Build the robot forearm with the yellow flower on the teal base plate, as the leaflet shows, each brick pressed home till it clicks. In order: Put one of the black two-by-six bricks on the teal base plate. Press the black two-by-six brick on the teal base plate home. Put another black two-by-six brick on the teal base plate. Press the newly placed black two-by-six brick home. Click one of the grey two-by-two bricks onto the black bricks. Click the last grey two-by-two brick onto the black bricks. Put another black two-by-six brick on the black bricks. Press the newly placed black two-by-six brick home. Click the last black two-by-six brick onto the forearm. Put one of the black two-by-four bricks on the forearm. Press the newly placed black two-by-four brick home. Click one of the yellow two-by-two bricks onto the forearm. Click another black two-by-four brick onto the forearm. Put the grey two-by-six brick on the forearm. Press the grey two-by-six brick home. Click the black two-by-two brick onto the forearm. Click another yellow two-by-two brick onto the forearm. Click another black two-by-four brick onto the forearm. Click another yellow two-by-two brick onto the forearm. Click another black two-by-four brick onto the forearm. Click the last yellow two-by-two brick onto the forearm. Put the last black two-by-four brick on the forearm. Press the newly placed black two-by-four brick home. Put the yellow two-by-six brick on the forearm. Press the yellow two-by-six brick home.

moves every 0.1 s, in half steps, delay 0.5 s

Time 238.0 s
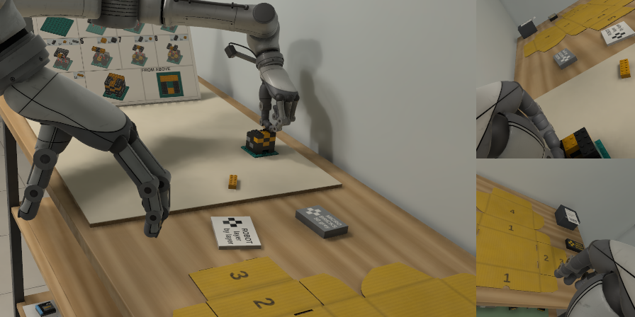C523 R472579399500600500600500499103t509490633i525612635m507613635r489613631e375530351 L530634610494599487448508585000t519456618i520441620m507453575r489457567e438574629

L496472499m500500502
L497478500m500500501
hold
L499494499
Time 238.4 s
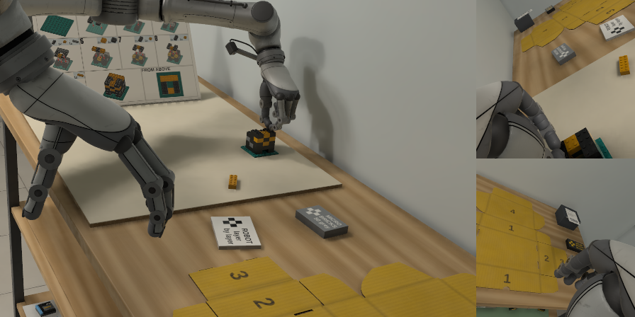C523 R472579399500600500600500499103t509490633i525612635m507613635r489613631e374530351 L530632610494600492448503585000t518460621i519438622m507453576r489456567e437572631

hold
L497498500
L496498499t499502500i499498500
L491496483t499505500i499494500
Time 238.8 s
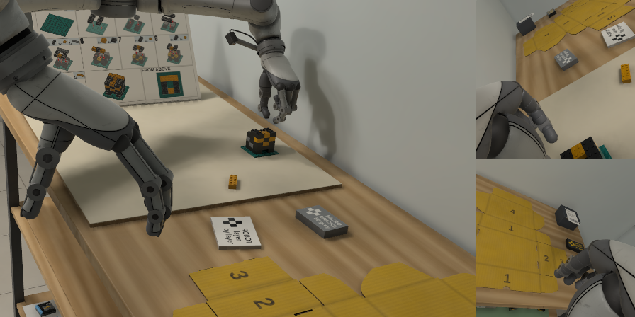C523 R472579399500600500600500499103t509490633i525612635m507613635r489613631e374530351 L530627610494600492448504585013t516470622i518429623m507453579r489457571e436568632

L485494466500502500500t499509500i499491500
L475494448501510499500t498511502i499489502
L468496430503520497500i499491503
L460504412501530496500t499506502
L456510399501540496500e507506493
